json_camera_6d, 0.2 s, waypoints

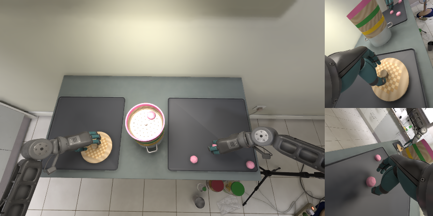R 271 184 745, -7 17 98, -94 32 -12, 56, tips 14 11 125, 24 82 126, 7 82 125, -10 40 66. L -334 177 729, 0 36 93, -87 46 -18, 47, tips 15 -15 124, 21 -78 125, 3 -77 125, -12 -78 122. Base. Head 0 69. Camera 818, 0 -36 -93
{"right": {"position": [0.271, 0.184, 0.745], "rotation": [0.334, 0.932, -0.142, -0.940, 0.319, -0.120], "gripper": 0.056, "thumb": [0.014, 0.011, 0.125], "index": [0.024, 0.082, 0.126], "middle": [0.007, 0.082, 0.125], "ring": [-0.010, 0.040, 0.066]}, "left": {"position": [-0.334, 0.177, 0.729], "rotation": [0.494, 0.811, -0.314, -0.869, 0.462, -0.177], "gripper": 0.047, "thumb": [0.015, -0.015, 0.124], "index": [0.021, -0.078, 0.125], "middle": [0.003, -0.077, 0.125], "ring": [-0.012, -0.078, 0.122]}, "base": [0.000, 0.000, 0.000], "head": [0.000, 1.200]}

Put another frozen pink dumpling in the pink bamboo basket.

{"right": {"position": [0.271, 0.188, 0.754], "rotation": [0.323, 0.936, -0.140, -0.944, 0.308, -0.121], "gripper": 0.047, "thumb": [0.015, 0.015, 0.125], "index": [0.024, 0.077, 0.126], "middle": [0.007, 0.077, 0.125], "ring": [-0.010, 0.040, 0.066]}, "left": {"position": [-0.335, 0.177, 0.729], "rotation": [0.491, 0.813, -0.313, -0.871, 0.464, -0.163], "gripper": 0.047, "thumb": [0.015, -0.016, 0.124], "index": [0.021, -0.078, 0.125], "middle": [0.004, -0.077, 0.125], "ring": [-0.013, -0.079, 0.122]}, "base": [0.000, 0.000, 0.000], "head": [0.000, 1.200]}
